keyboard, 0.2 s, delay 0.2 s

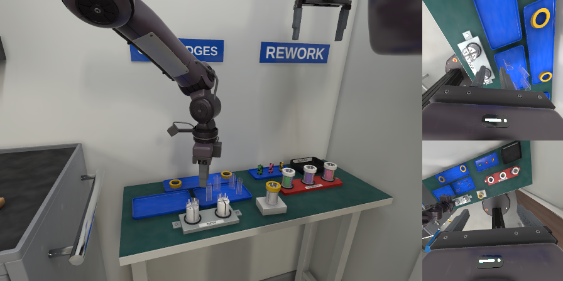R 286 -57 683, 0 100 0, 100 0 8, 110. L -14 332 588, -1 100 1, 13 -1 99, 32. Base. Camera 439, 1 34 94, 100 -2 0

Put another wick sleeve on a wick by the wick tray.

L> d3 f15 w15 e6
